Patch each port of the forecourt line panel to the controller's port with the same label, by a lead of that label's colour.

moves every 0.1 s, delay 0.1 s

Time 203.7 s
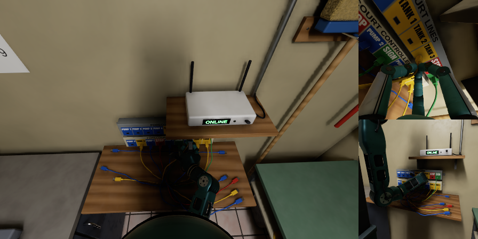C547 R510654360505509599587451500000t500489648i508504651m497502652e495650243

hold
R501501501t500502499i487492493m514492491
R503500502t500504499i485491492m515491490
R504499505t500504498i485491491m516491489
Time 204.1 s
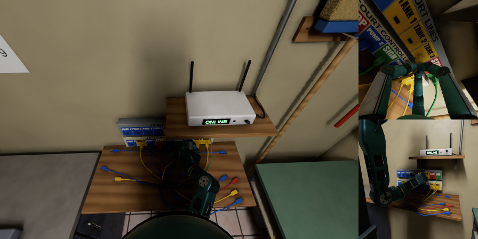C547 R510654360505509599587451501000t500487649i508504652m497502653e495650243

R504499508t500506497i482490489m518489487
R503500511t500508496i480488487m521488485
R502500515t500509495i478487484m523487482
R502501517t500504498i482490489m518490487
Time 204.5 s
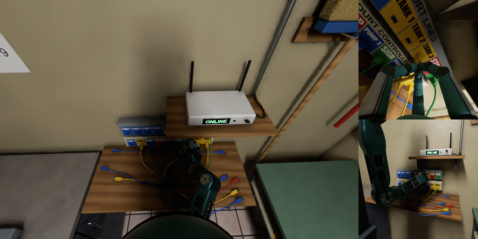C547 R511653362504509599587451501000t500490648i508504652m498501653e496650246

R501501517t500501500i485491491m514492491
R500501516t500501500i484491491m514492490
R500501516t500502500i483490490m516491489
Rt500493505i499499501m501500501
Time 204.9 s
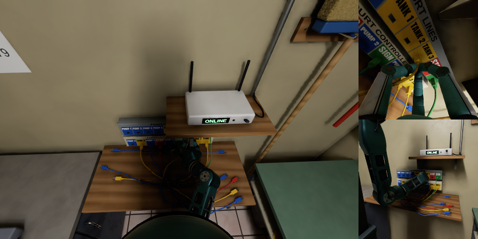C546 R511653365504509599587451501000t500491647i507504652m499501652e497650249

Rt500496505i497498501m502499500
hold
Rt500496501
Ri497498501
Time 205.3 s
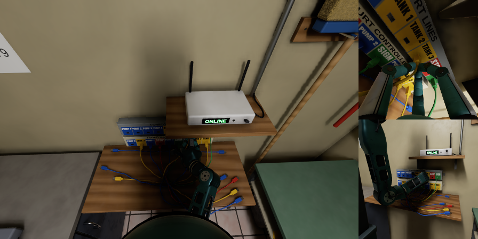C547 R511653365504509599587451501001t500486652i506503652m494503656e497650249

R499501509
R499501503i497498501
R499502499t500502501i512507501m493504496
R499502497t500497501i519511500m489506496
